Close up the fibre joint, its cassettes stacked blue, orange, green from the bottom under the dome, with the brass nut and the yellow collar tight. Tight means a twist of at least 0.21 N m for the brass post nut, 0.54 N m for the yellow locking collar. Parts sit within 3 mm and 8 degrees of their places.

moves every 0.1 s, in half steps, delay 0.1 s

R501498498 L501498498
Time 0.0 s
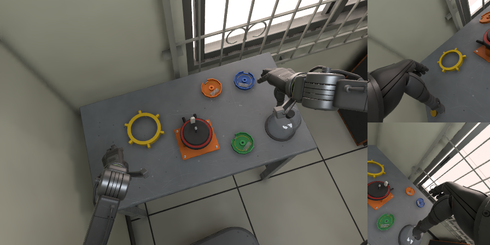C568 R545668333500600500460500592081t513490603i518589604m503590605r489590602l476588586e618599279 L437716299500600500540500408081t513510603i518411604m503411605r489410602l476412586e426690206

B502497499
B509488495
B517476491
R507504506 B525465487
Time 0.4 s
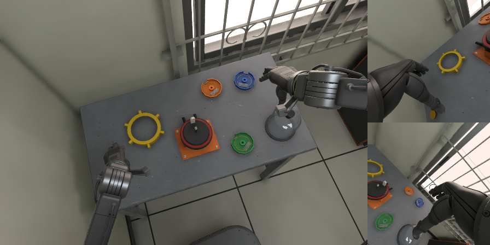C568 R548667336501600500462500592081t513490603i518589604m503590605r489590602l476588586e622599283 L441715303500600500539500408081t513510603i518411604m503411605r489410602l476412586e429690213

B531456484
B535450482
B536448481
B534450481
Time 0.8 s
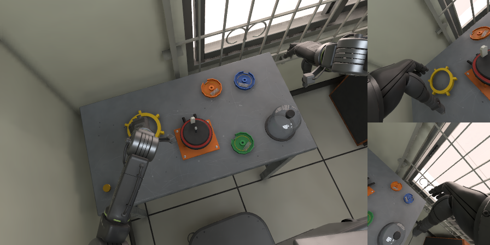C568 R567668355500600499466501594081t513490603i518589604m503590605r489590602l476588586e635599294 L458716327500600499534499406081t513510603i518411604m503411605r489410602l476412586e439690232

B531455483
L496498491 B526463486
B519473490
B511485494
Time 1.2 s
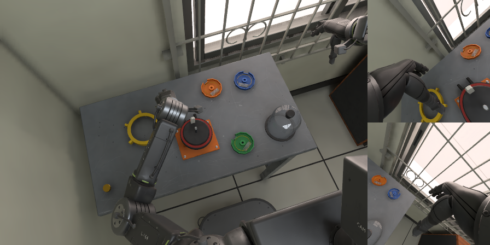C568 R588668373500600499470500595081t513490603i518589604m503590605r489590602l476588586e654599310 L478716349500600499530499405081t513510603i518411604m503411605r489410602l476412586e455690258

hold
hold
hold
hold
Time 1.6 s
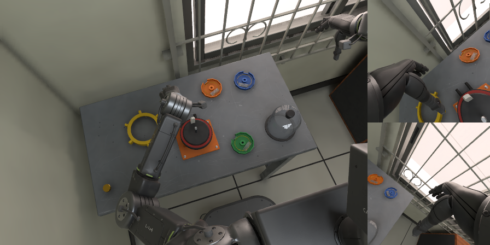C568 R588667372500600500471500596081t513490603i518589604m503590605r489590602l476588586e655598311 L478715350500600500529500404081t513510603i518411604m503411605r489410602l476412586e456690260

hold
hold
hold
hold
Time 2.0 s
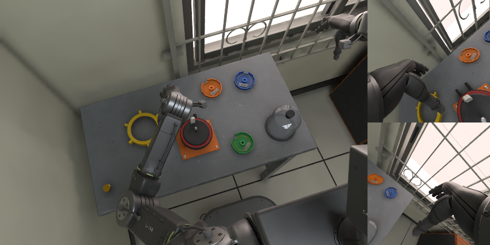C568 R589668373500600500471500596081t513490603i518589604m503590605r489590602l476588586e655599311 L478716351500600499529499404081t513510603i518411604m503411605r489410602l476412586e456690260

hold
hold
R501504498 L501498498e490492505
R500510500e497508503 Le481488507
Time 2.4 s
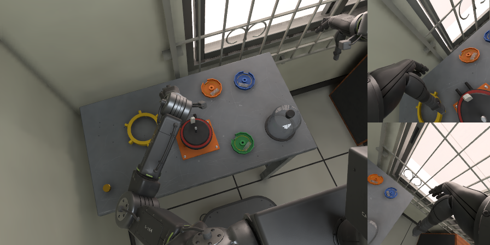C568 R588668373500600500471500596081t513490603i518589604m503590605r489590602l476588586e655599311 L478716350500600500529500404081t513510603i518411604m503411605r489410602l476412586e456690260

R501516498e497516503 Le474486511
R499520498e498522501 Le469486514
R499524496e498528501 Le466484515
R499530496e498532501 L501496498e461482518
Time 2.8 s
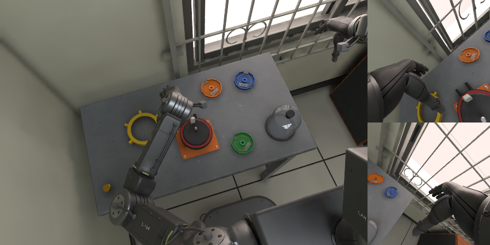C568 R588671373500600500471500596081t513490603i518589604m503590605r489590602l476588586e655602311 L478716350500600500529500404081t513510603i518411604m503411605r489410602l476412586e451688262

R501536498e498538501 Le461480518
R501542498e498542501 Le461480520
R501544498e498546501 Le463482519
R501548498e498550501 Le465482519
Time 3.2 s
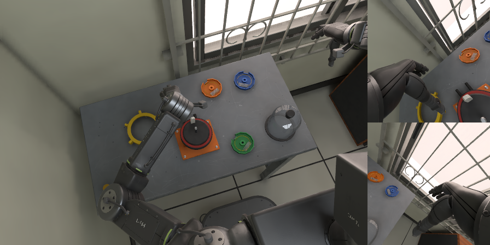C568 R588677373500600500471500596081t513490603i518589604m503590605r489590602l476588586e655607311 L478715350500600500530500404081t513510603i518411604m503410605r489410602l476412586e447685264

R501552496e498554501 Le468484518
R501554496e497556503 Le472484519
R499556498e497556503 Le475484516
R499558498e496556505 Le479486515
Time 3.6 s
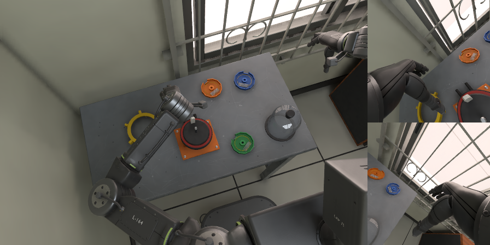C568 R588685373500600500471500596081t513490603i518589604m503590605r489590602l476588586e655615311 L478715350500600500529500404081t513510603i518411604m503410605r489410602l476412586e441683267

R499558498e496556505 L499498498e482488513
R501558498e497556503 Le484490512
R501558498e497558503 Le487494511
R501556496e498558501 Le489496509
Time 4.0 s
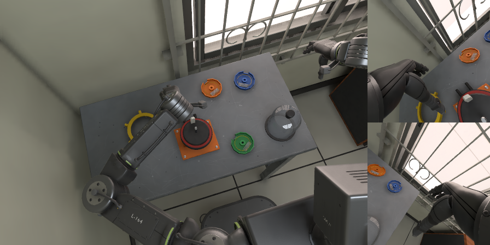C568 R588695373500600500471500596081t513490603i518589604m503590605r489590602l476588586e655624312 L478715350500600500530500404081t513510603i518411604m503410605r489410602l476412586e438681269

R501554496e498558501 Le491500508
R501552496e498556499 Le494502507
R501548498e498554499 Le496506507
R501544498e498550501 L501500498e498506506
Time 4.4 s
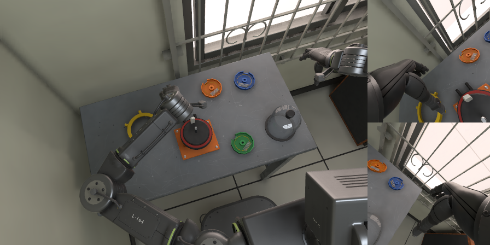C568 R588705373500600500471500596081t513490603i518589604m503590605r489590602l476588586e655636311 L478715350500600500530500404081t513510603i518411604m503410605r489410602l476412586e436681270

R501538498e498542501 Le499504504
R501534498e497536503 Le499504504
R499530498e497530503 Le499504502
R499524498e497526503
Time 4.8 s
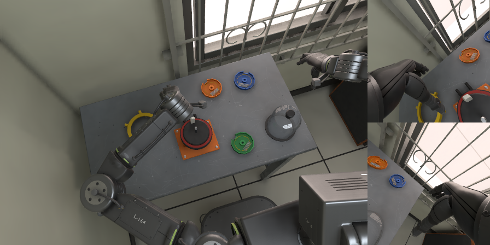C568 R588711373500600500471500596081t513490603i518589604m503590605r489590602l476588586e655642311 L478715350500600500530500404081t513510603i518411604m503410605r489410602l476412586e436681271

R499518498e497518503
R501512498e498512501
hold
hold
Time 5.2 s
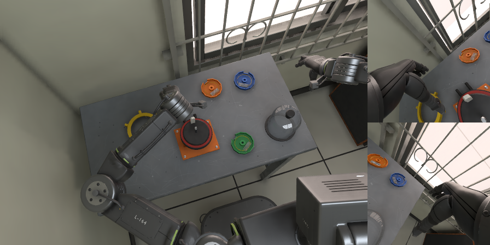C568 R588714373500600500471500596081t513490603i518589604m503590605r489590602l476588586e655645311 L478715350500600500530500404081t513510603i518411604m503410605r489410602l476412586e436682271

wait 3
Lt500504499i500495498m500498499r500499500
Lt499511494i500487493m500491495r500495497l500498498
Lt500517490i500482489m500486492r500491495l500494496
Lt500517488i500484488m500485490r500484489l499487490
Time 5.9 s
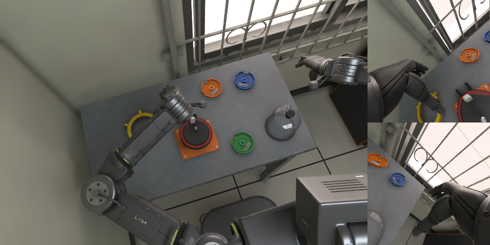C568 R588714373500600500471500596081t513490603i518589604m503590605r489590602l476588586e655645311 L478715351500600500530500404081t512514602i518407602m503408604r489409602l476412586e436682271

Lt500511490i500488490m500490492l498485487
Lt500506494i500497496m500491493
Li500497496r500493494
Ll499496496
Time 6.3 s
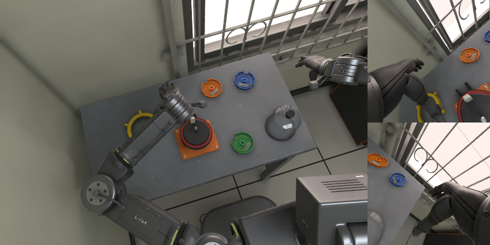C568 R588714373500600500471500596081t513490603i518589604m503590605r489590602l476588586e655645311 L478715350500600500530500404081t512531589i518392592m503392593r489393591l475398573e436682271

Ri500501500 Li500498498r500497497
Rt500496499i500505498m500502499r500501500
Rt500489494i500512493m500509495r500506497l500502498
Rt498484490i500516490m500513492r500512493l499508494 Ll500498498
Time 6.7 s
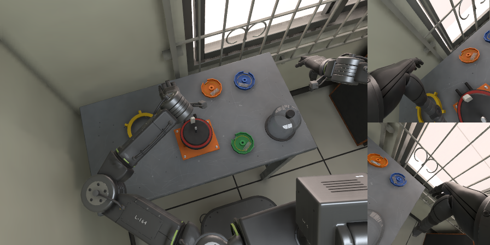C568 R588714373500600500471500596081t512488603i518591603m503591605r489591602l476588586e655645311 L478715350500600500530500404081t512531589i518390590m503389591r489389587l474396572e436682271

Rt498484488i500516489m500518488r500518488l499511491
Rt498489491i500513490m500514490r500513491l498514488
Rt499494494i500509492m500509493r500508494l498513487
Rt502497497i500507493r500505495
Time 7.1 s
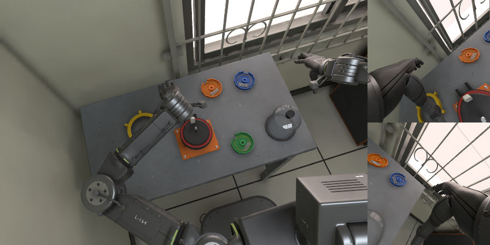C568 R588714373500600500471500596081t510471591i518606595m503609593r489607591l475599577e655645311 L478715350500600500530500404081t512531589i518390590m503389591r489389587l474395570e436682271

Ri500505494l499504495
Ri500504495l500501498
Ri500503496
Ri501503496l500501499
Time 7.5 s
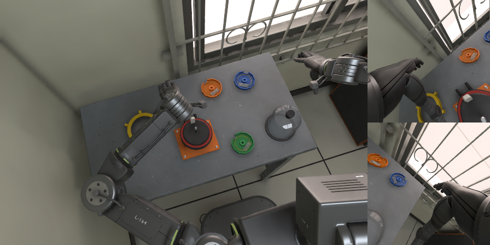C568 R588714373500600500471500596081t512469589i517610592m503611591r489611587l474605570e655645311 L478715350500600500530500404081t512531589i518390590m503389591r489389587l474395569e436682271

Ri501503496l500501500
Ri501502496
hold
hold
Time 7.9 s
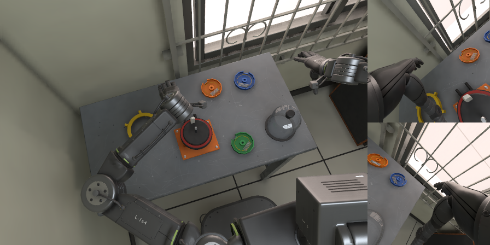C568 R588714373500600500471500596081t512469589i518611590m503611591r489611587l474605570e655645311 L478715350500600500530500404081t512531589i518390590m503389591r489389587l474395569e436682271

R508496500500502500500i500499500
R524490505502504501500
R548484514504510499500
R575480520508514500500e537516467
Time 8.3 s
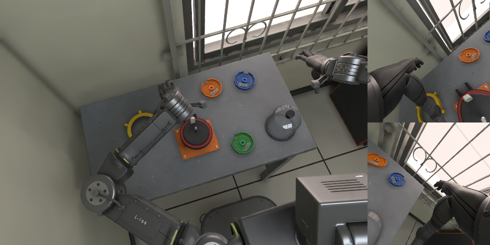C568 R590713374500600500472500596081t512469589i518611590m503611591r489611587l474605570e656645310 L478716351500600500530500404081t512531589i518390590m503389591r489389587l474395569e436682271

R599478524508520500500e548526456
R618480524508522502500e559540446
R627488520507524504500e565560442
R627502514504524507500e564578444
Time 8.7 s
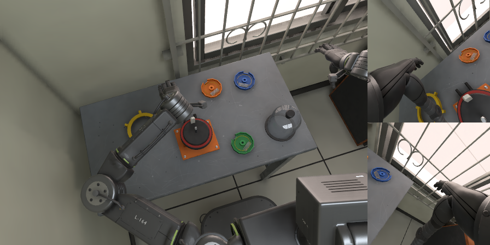C568 R606710378499600504482495598081t513469589i518610590m503611591r489611587l474605570e664649304 L478715350500600500530500404081t512531589i518390590m503389591r489389587l474395569e436682271

R614522508501520511500e558598450
R588542505497512512500e545614467 L499500498
R551558504494502513500e532630484
R506570508492492514500e512638510
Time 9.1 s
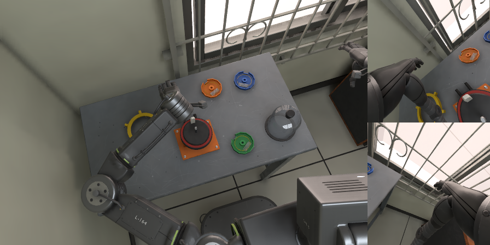C568 R624713380493600505493494600081t513469589i518610590m503611591r489611587l474605570e674664295 L478715350500600500530500404081t512531589i518390590m503389591r489389587l474395569e436682271

R459572511490480514500e492640535
R414566517490468512500e468636561
R374550520494456507500e448618581
R344530522499448502500e431590597
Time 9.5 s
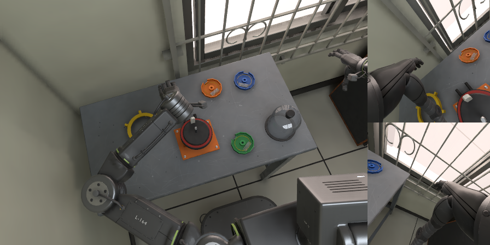C568 R615726382484599497479499598081t513469589i518610590m503611591r489611587l474605570e672691301 L478716350500600500530500404081t512531589i518390590m503389591r489389587l474395569e436682271

R329510517504444495500e418562603
R328492513509442490500e412536604
R336478505513444485500e409514599
R354470500513448483500e415498586
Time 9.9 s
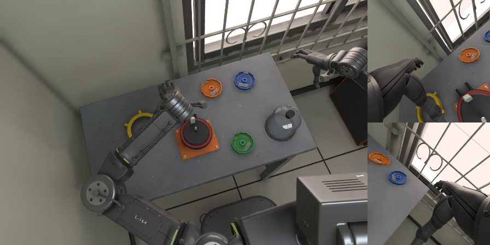C568 R588727385490599496449498586081t513469589i518610590m503611591r489611587l474605570e659699318 L478716351500600500530500404081t512531589i518390590m503389591r489389587l474395569e436682271

R374466495515456484500e423484573
R400468494515464484500e435476558
R424472495512472487500e448480543
R452480494509480490500e465486527
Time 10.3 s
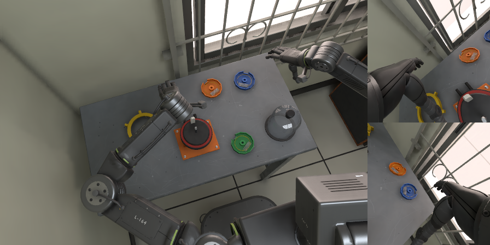C568 R571722385499600501432498574081t513469589i518610590m503611591r489611587l474605570e650697326 L478716350500600500530500404081t512531589i518390590m503389591r489389587l474395569e436682271

R474488497e479494515
Re492496506
hold
hold
